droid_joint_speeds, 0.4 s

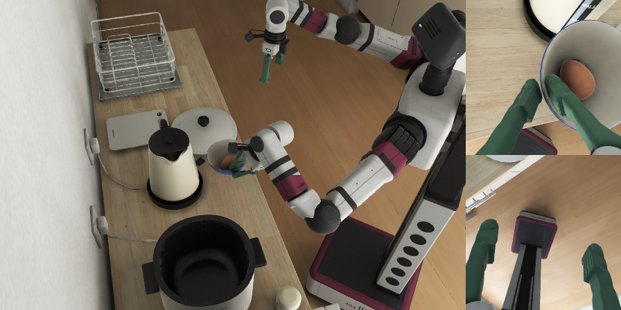R joints 108 2 15 -156 116 -154, 526 37 255, 0 0 -100, 0 -100 0, 100. L joints 26 75 106 -115 93 76, 464 390 143, 50 13 -85, 73 -59 34, 6. Torso joints 691. Camera 76 1122 1126, 32 -59 -74, -87 -49 1

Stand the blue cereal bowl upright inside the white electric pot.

[0.01, 0.00, -0.02, 0.00, -0.01, -0.01, 0.00, 0.11, 0.54, -0.38, 0.29, 0.13, 0.14, 1.00, 0.000]
